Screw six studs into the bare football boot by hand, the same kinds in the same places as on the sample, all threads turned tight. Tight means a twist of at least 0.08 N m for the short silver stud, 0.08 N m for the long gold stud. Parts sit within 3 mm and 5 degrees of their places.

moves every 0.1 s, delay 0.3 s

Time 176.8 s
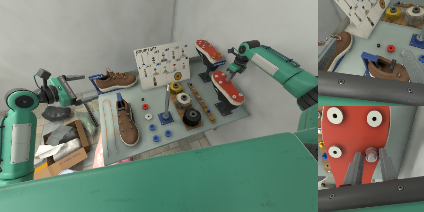C556 R612645399500600500572500569027e635580308 L421604346559545567561529426110e377633234

R500498499500438500500
R499499499500438500500
R499499499500437499500
R499499499500437499500e499496502
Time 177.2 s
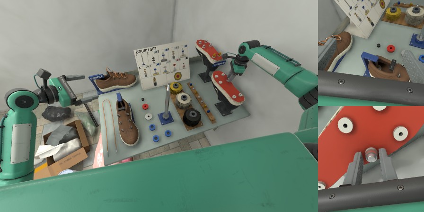C556 R612645399500600500493500600027e635579308 L421604346559545567561529426110e377633234

R500498499500438499500
R500498499500438499500
R499499498500438499500
R499499499500438500500
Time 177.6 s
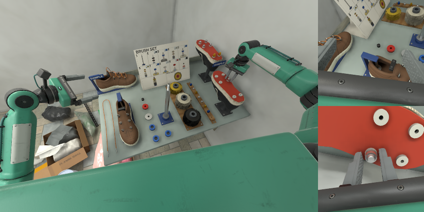C556 R612645399500600500417500556027e635577309 L421604346559545567561529426110e377633234

R499499499500438500500e499496502
R499498499500437499500
R500498499500437498500
R499499499500438499500
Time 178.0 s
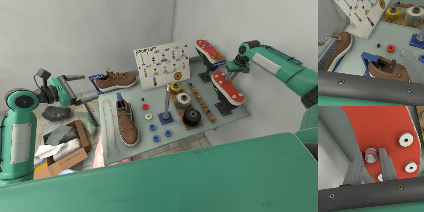C556 R612645399499600500404499471027e635577309 L421604346559545567561529426110e377633234

R499499499500438499500
R500498498500438499500e499496503
R500498498500438499500
R500498499500438500500
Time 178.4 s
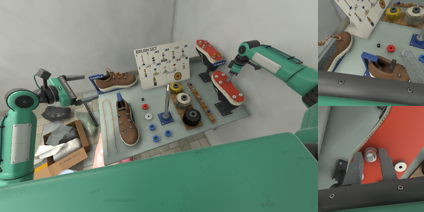C556 R612645399500600500464500407027e635576309 L421604346559545567561529426110e377633234

R499500499500437499500
R499499499500438499500
R499499499500438499500e499496502
R500498499500438500500
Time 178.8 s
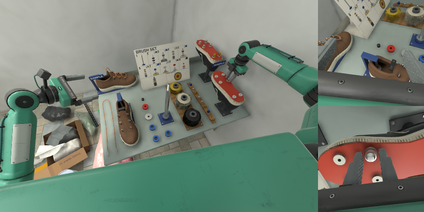C556 R612645399500600500550500414027e636575309 L421604346559545567561529426110e377633234

R500498499500438499500
R499499498500451499473
R499499498500475500500
hold
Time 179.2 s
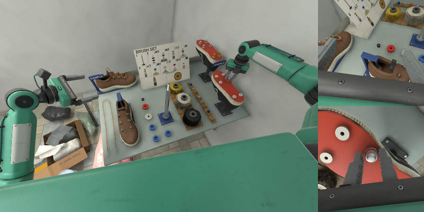C556 R612645399500600500599500485027e636574310 L421604346559545567561529426110e377633234

R499498499500499500500
R499498499500513500500
R499498499500537501500
R499498499501555501500e499501501
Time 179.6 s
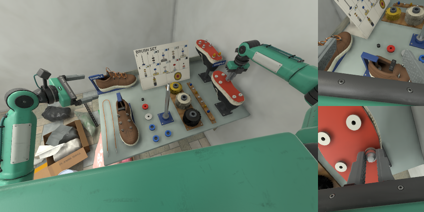C556 R612645399500600500600500507018e636574309 L421604346559545567561529426110e377633234

R499498499501562501500
R499498499500563501500
R499498499500562501500
R499498499500562501500e498501502
